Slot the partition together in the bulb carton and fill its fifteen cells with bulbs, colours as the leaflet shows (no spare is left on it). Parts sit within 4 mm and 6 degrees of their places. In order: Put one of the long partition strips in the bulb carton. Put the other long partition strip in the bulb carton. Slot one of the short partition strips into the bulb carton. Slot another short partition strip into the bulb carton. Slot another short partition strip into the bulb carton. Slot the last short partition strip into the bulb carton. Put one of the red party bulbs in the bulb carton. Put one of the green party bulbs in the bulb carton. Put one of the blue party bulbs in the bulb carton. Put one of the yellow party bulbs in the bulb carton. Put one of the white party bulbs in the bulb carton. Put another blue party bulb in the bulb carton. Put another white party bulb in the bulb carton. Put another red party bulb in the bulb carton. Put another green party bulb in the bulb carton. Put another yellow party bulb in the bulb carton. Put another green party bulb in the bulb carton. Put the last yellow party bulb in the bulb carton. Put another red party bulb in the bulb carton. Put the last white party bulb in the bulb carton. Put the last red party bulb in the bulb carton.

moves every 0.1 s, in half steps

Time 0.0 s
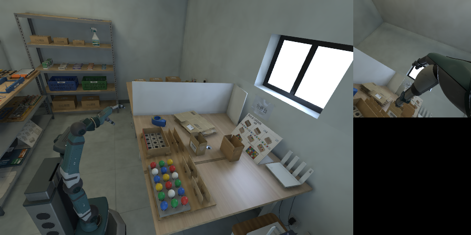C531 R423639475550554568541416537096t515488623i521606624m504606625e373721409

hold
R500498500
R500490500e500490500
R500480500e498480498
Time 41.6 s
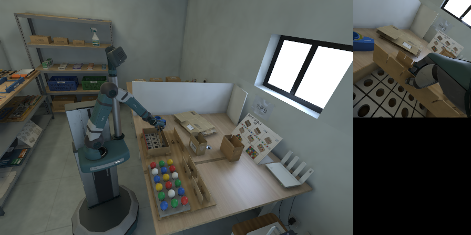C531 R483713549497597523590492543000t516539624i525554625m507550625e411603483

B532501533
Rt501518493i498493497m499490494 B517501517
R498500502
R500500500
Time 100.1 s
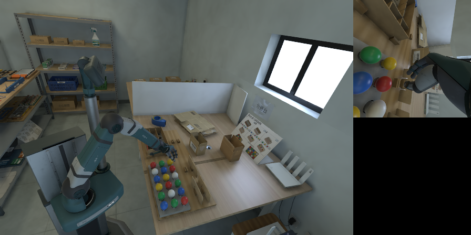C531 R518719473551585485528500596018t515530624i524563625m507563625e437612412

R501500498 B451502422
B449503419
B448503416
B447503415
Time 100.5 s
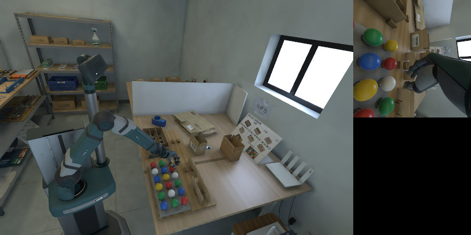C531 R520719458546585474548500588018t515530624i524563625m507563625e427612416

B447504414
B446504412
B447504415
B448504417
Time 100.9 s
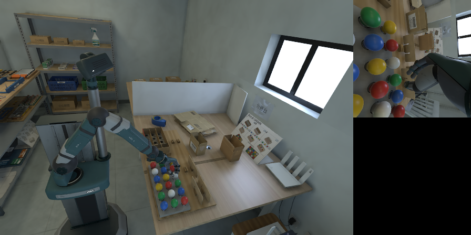C531 R517719439537585462571500571018t515530624i524563625m507563625e418612423

B450504419
B451504422
B453504426
B456503430
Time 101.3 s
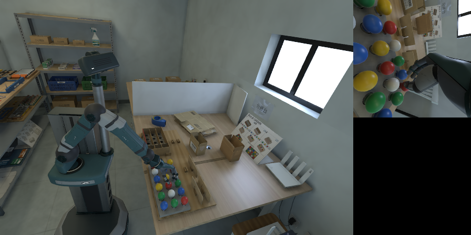C531 R512719423528585455585500553018t515530624i524563625m507563625e411612432

B459503436
B463503441
R500500500 B466502446
B470502454
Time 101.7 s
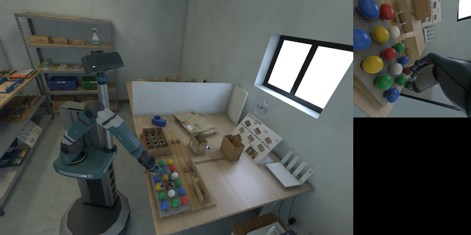C531 R505719413519585451593500537018t515530624i524563625m507563625e407612439

B474502460
R500500500 B478501467
B482501475
B487501481
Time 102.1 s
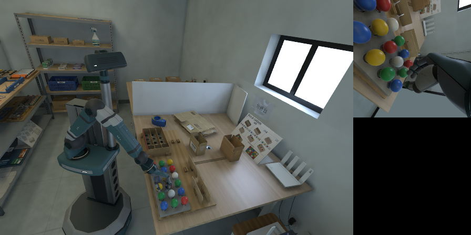C531 R501719409515585449596500528018t515530624i524563625m507563625e406612444

R500500500 B492501487
R500500500
B495501502
B486501512
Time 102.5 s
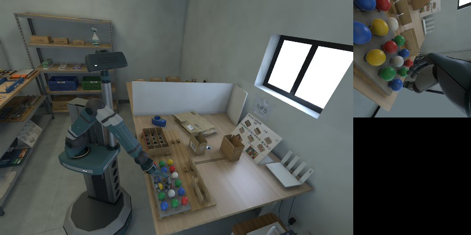C531 R501719410514585449596500527018t515530624i524563625m507563625e406612446

B473500526
R502498506 B462499543
B453498555
B445497562
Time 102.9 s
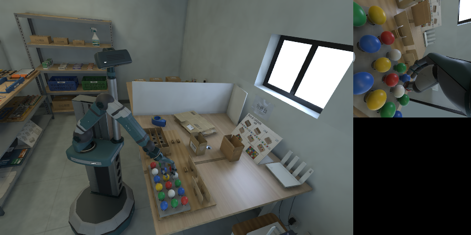C531 R510719442520585451593500537018t515530624i524563625m507563625e411612465

R498500501 B439496569
B434495573
R499498503 B432495573
B432494572
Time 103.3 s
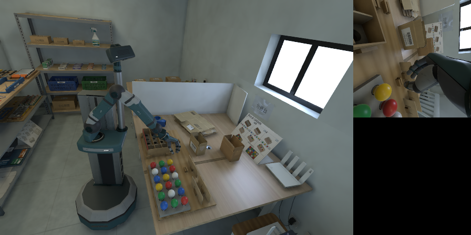C531 R518719499529585456584500555018t515530624i524563625m507563625e416612501

B434494569
B438495563
B445496554
B453496547
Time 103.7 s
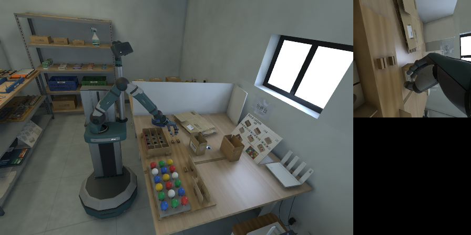C531 R516719552536585462572500569018t515530624i524563625m507563625e415612536

R500500498 B463497537
B473497523
R499500496 B485498511
R499500496
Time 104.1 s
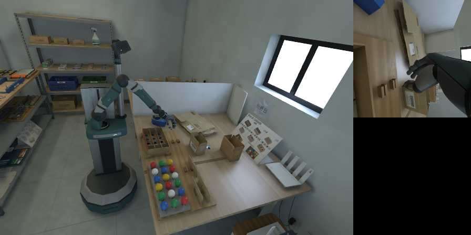C531 R512719572539585464567500574018t515530624i524563625m507563625e412612553

hold
hold
hold
hold
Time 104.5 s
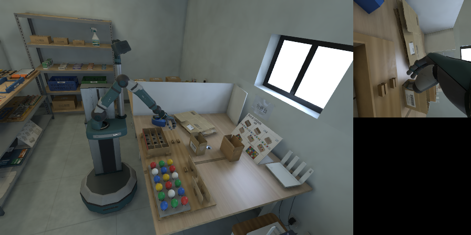C531 R512719571539585464568500574018t515530624i524563625m507563625e412612552

hold
hold
R508500485500504500500 B500500500
R517500465500508500500
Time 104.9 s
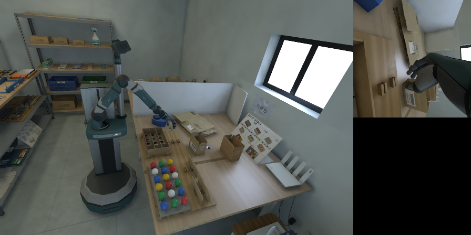C531 R513719569538585464569500572018t515530624i524563625m507563625e412612552

R529502439500512500500
R538504419500516500500
R546504406500518500500
R549502399500518500500
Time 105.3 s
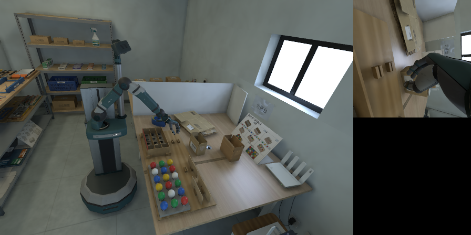C531 R521720552533585459577500564018t515530624i524563625m507563625e416615547

R549502397500518500500
R549502397500518498500
R550504395500518498500
R548504395500518500500
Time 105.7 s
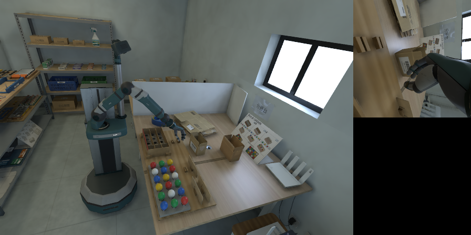C531 R532721530528585455585500553018t515530624i524563625m507563625e423620540

R549504397500516500500
R549502397500516498500
R549502397500516498500
R549504397500514500500
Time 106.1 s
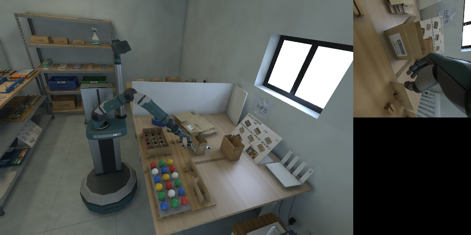C531 R542721508522585453591500542018t515530624i524563625m507563625e430628532

R547506398498514500500
R547510398500512498500
R544518404500512498500
R539526415500510498500
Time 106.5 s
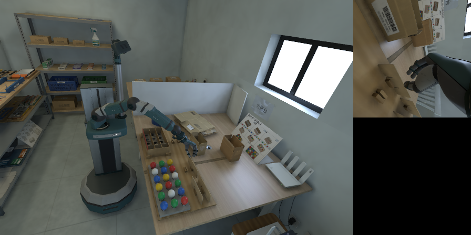C531 R551724488517585451594500534018t515530624i524563625m507563625e437642523

R529524437500508498500
R520518458
R509508480
hold
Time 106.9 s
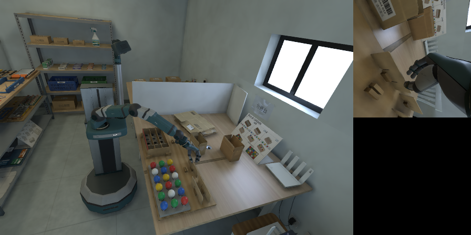C531 R555728480516585450595500531018t515530624i524563625m507563625e440652519

R500498498500500500500
hold
hold
R498516500
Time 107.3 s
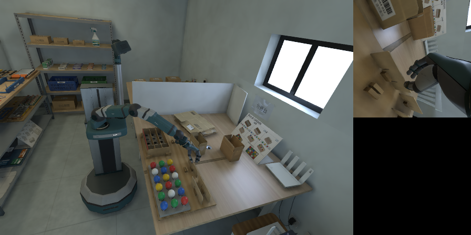C531 R555728480516585450595500531018t515530624i524563625m507563625e440652519

R498530498
R498538498
R500532498
R500518500
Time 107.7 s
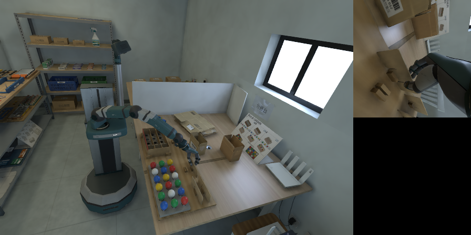C531 R555735480516585450595500531018t515530624i524563625m507563625e441655518

R500506500
hold
R498500500t500504500i499496500m500495500
hold
Ri500496500m500495500
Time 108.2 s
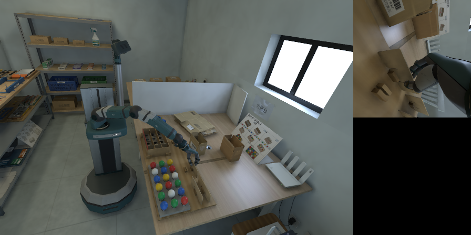C531 R555735480516585450595500531013t515533624i524561625m507560625e441655518

Rt500503500i500495500m500495500
Rt500503500m500495500
Ri500495500m500495500
Rt500503500i500495500m500495500
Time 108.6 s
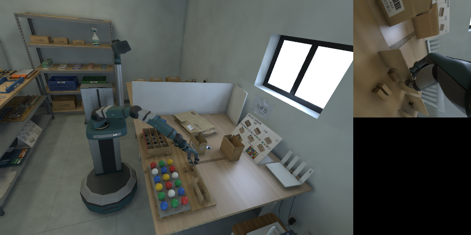C531 R555735480516585450595500531004t515536624i524556625m507554625e441655518

Rt500503500i500495500
Rt500504501i500496500m500499500
Rt500503499i499499499m499498499
Rt501508497i499497498m499496497
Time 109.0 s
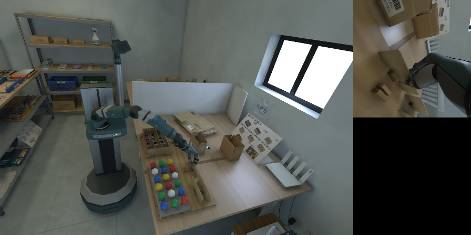C531 R555735480516585450595500531000t515537625i524553626m507552626e441655518

Rt501512495i498495497m499493496
R500498500m500494497
R497486505t501512496i499494498m500494497
R494470511i499494498
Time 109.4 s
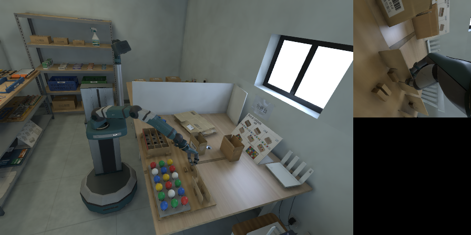C531 R555734480516585450595500531000t515538624i524553625m507551625e441655518

R491450518500498500500
R486432526500496500500
R480418538500496500500
R473414549500494500500
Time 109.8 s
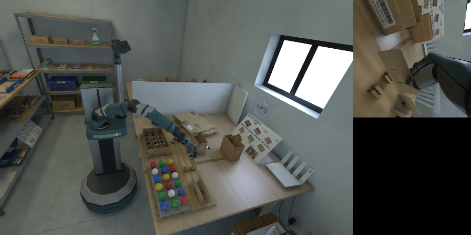C531 R552721486518585450594500533000t515538624i524552625m507551625e437643521

R466430568500492500500
R458452583502490500500
R452476593502490500500
R448490597502488500500
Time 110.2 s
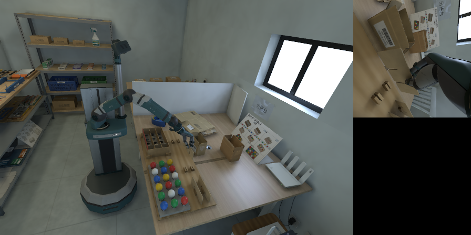C531 R543710502522585452592499539000t515538624i524552625m507551625e428627529

R449498599500486498500
R451500599500486498500
R451500601502486500500
R449500601502486500500
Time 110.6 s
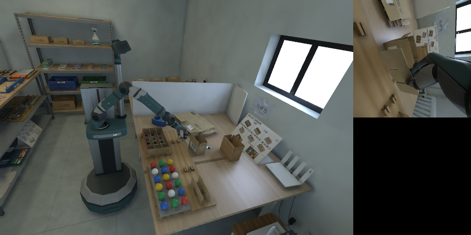C531 R533710523528585455587497549000t515538624i524552625m507551625e420618537

R449500601502484500500
R449500599500484500500
R451500601500482500500
R449500601502482500500
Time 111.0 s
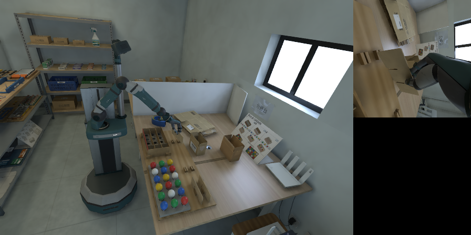C531 R523710544534585459581497559000t515538624i524552625m507551625e413612544

R449500601502482500500
R451500599502482500500
R452500595502482502500
R457500588502484502500
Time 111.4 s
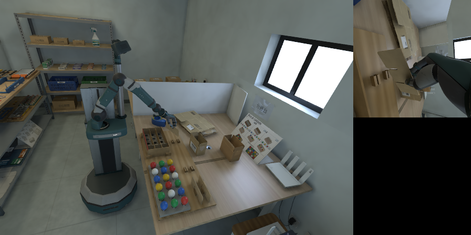C531 R512710564539585464572496569000t515538624i524552625m507551625e406608549

R466500568500486500500
R477500546500490500500
R488500524
R496500511
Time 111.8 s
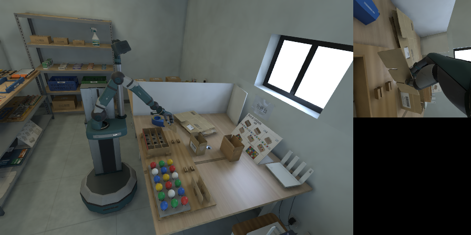C531 R507710575542585467567496574000t515538624i524552625m507551625e404607552

hold
hold
B501500499
B506500493
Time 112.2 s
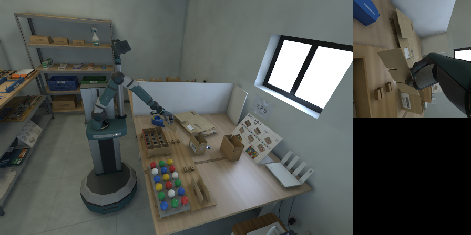C531 R507710575541585467567496574000t515538624i524552625m507551625e404607552

B516500483
B528499470
R501500494 B540499459
B549498449
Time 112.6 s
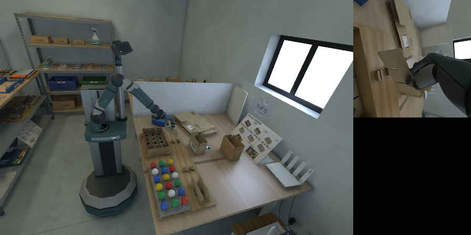C531 R511710552539585464573496568000t515538624i524552625m507551625e406607538

R500500498 B557497441
R499500498 B562496433
B566496431
B567496430
